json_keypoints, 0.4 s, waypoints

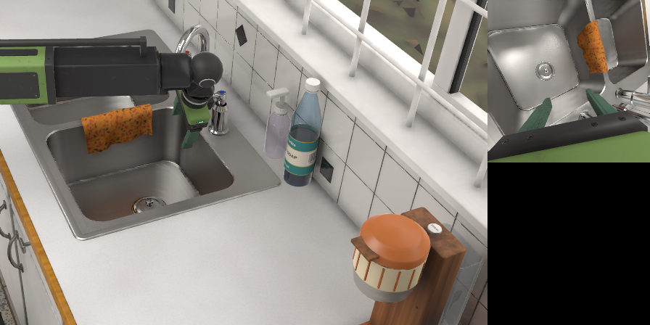R 731 -97 256, 3 45 -89, 9 89 46, 80. Camera 105 -1394 1283, 42 67 -61, 88 -47 9
{"arm": {"points": [727.1, -151.4, 363.1, 726.2, -141.1, 233.4, 735.6, -52.5, 279.1]}}

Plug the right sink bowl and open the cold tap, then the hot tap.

{"arm": {"points": [767.8, -163.7, 376.6, 764.5, -130.1, 251.0, 779.1, -51.7, 311.6]}}
